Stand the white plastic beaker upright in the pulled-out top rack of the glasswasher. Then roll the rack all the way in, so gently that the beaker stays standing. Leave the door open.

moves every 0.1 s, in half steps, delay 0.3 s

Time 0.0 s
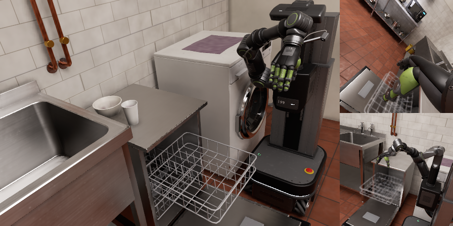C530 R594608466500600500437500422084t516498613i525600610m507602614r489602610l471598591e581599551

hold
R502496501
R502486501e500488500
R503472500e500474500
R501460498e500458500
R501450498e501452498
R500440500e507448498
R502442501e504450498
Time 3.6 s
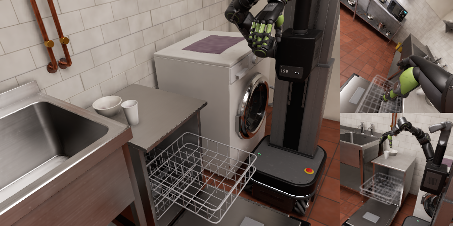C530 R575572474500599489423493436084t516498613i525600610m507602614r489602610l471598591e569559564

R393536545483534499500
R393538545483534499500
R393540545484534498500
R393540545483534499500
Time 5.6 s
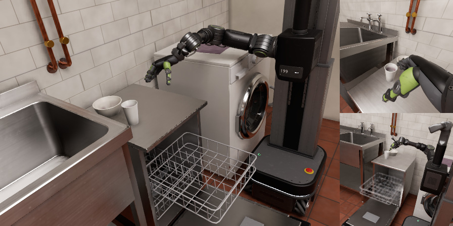C530 R471613516470580449410493542084t516498613i525600610m507602614r489602610l471598591e549592596

R444526522490518500500
R470514512494510501500
R489504504
hold
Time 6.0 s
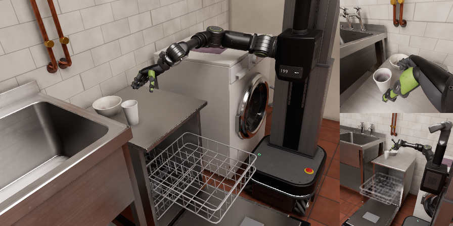C530 R453623523461576448419499558084t516498613i525600610m507602614r489602610l471598591e547593590

hold
hold
hold
hold
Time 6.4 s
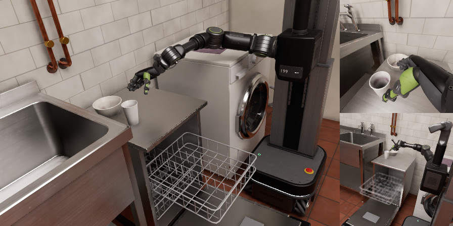C530 R449625525459574447421500562084t516498613i525600610m507602614r489602610l471598591e546593587

R504496498
R506494499
hold
R503496500
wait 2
R489512491
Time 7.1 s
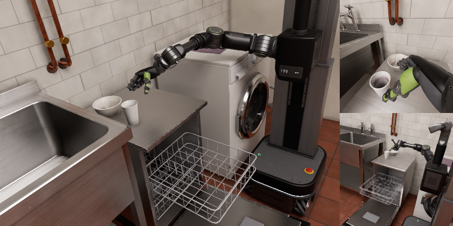C530 R449624525459574447421500562084t516498613i525600610m507602614r489602610l471598591e546593587

R475526483
R468540472
R469542468
R473544466
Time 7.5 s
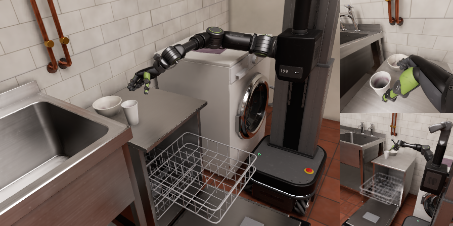C530 R449625524459574447421500561084t516498613i525600610m507602614r489602610l471598591e546593586

R476544466
R481540469
R483532476
R490516487
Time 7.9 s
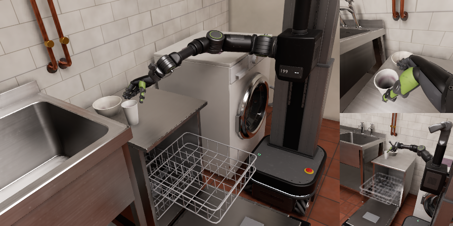C530 R442633519459575447421500561084t516498613i525600610m507602614r489602610l471598591e545596574

hold
hold
hold
hold
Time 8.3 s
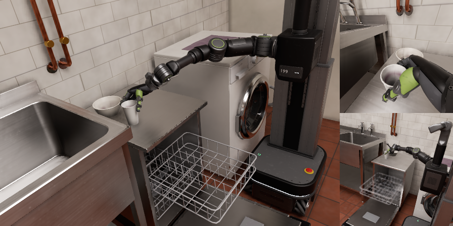C530 R438640514459575447421500561084t516498613i525600610m507602614r489602610l471598591e545602563

hold
hold
R503498502
hold
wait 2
